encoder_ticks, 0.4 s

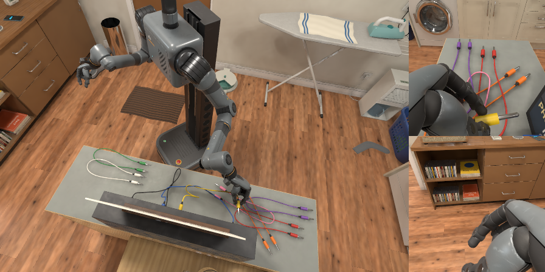R joints -6 21 -19 135 -14 -96 104, 483 -255 169, 46 30 -83, 32 -93 -16, 11, tips 17 27 124, 25 65 125, 6 44 75, -13 40 67. L joints -30 17 43 114 -6 -87 125, 149 715 116, 38 44 -81, 87 -47 15, 2, tips 17 -33 124, 24 -58 125, 6 -45 65, -14 -43 57. Torso joints 713. Base. Camera 456 823 1076, -33 -41 -85, -83 56 5
1979,2286,1828,3579,1884,956,3232,11,17,27,124,25,65,125,6,44,75,-13,40,67,1710,2244,2540,3347,1980,1055,3474,2,17,-33,124,24,-58,125,6,-45,65,-14,-43,57,713,0,0,2048

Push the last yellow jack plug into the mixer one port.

1978,2286,1828,3581,1884,956,3232,11,17,26,124,25,65,125,6,44,74,-13,40,67,1746,2301,2545,3263,1998,1076,3473,0,18,-42,121,24,-52,123,6,-45,65,-14,-43,57,713,0,0,2048
